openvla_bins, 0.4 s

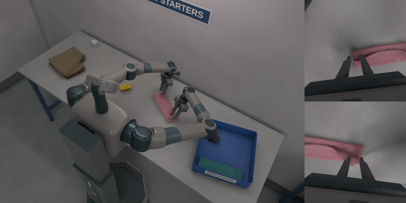R 161 112 1861, -37 69 63, 38 73 -57, 35. L 84 -86 2019, -23 67 70, 39 73 -57, 35. Base. Camera 1565, 2 -63 -78

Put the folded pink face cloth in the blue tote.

134 112 115 140 143 109 84 127 118 111 134 136 114 82 128 128 128
